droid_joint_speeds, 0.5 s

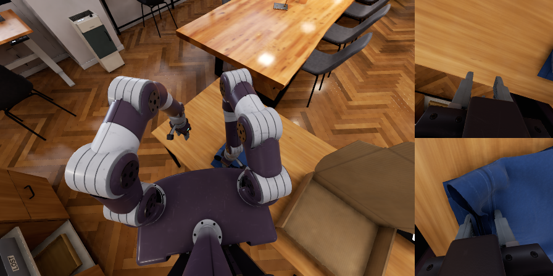R joints -8 51 28 131 -3 -28 -30, 236 -158 29, -3 2 -100, 65 -76 -3, 40. L joints -20 17 52 84 1 27 -22, 398 67 131, -1 0 -100, -65 -76 1, 41. Torso joints 785. Base. Camera 5 -10 841, 45 -6 -89, -14 -99 0

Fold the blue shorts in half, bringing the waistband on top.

[-0.04, 0.02, -0.01, 0.02, -0.24, 0.04, 0.25, 0.58, 0.00, 0.00, 0.00, 0.00, 0.00, 0.00, 0.00, 0.57, 0.000, 0.000, 0.000, 0.000]
